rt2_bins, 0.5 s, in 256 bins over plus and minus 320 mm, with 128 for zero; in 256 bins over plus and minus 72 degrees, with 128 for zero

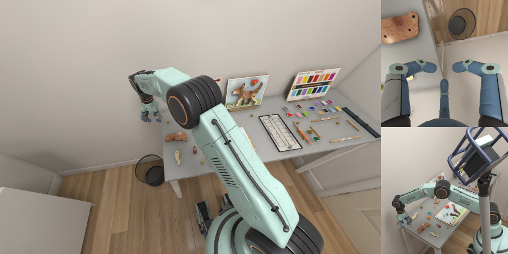R 550 300 81, 0 0 -100, 67 74 0, 35, tips 0 -25 132, 22 12 133, -22 13 133. Base. Camera 46 195 665, 57 -12 -81, -21 -98 0

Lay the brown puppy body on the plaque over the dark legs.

0 124 125 127 128 128 111 160 128 124 130 132 131 131 124 131 131 128 128 128
